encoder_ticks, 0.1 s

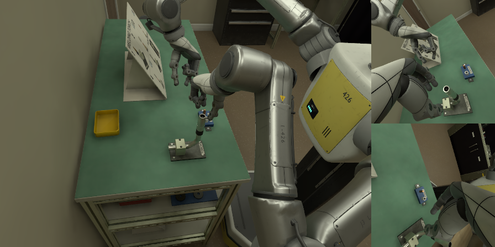R joints 116 53 -118 80 -33 89 -7, 584 -133 218, 10 48 -87, -84 -42 -33, 14, tips 15 30 134, 16 72 136, 7 47 80, -11 44 72. L joints 72 46 -35 127 87 -87 27, 523 36 251, -1 1 -100, -42 91 1, 39, tips 14 -23 134, 26 -78 135, 6 -78 135, -11 -43 71. Torso joints 652. Base. Camera 638 488 688, -9 -67 -74, -100 5 8
3367,2653,701,2959,1673,3065,1973,14,15,30,134,16,72,136,7,47,80,-11,44,72,2863,2576,1655,3497,3038,1063,2352,39,14,-23,134,26,-78,135,6,-78,135,-11,-43,71,652,0,0,2048

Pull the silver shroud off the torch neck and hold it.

3367,2653,701,2961,1673,3063,1974,10,15,32,134,16,69,135,7,47,81,-11,43,71,2858,2517,1625,3475,3012,1079,2295,30,14,-24,134,26,-77,135,7,-78,135,-11,-44,71,653,0,0,2048
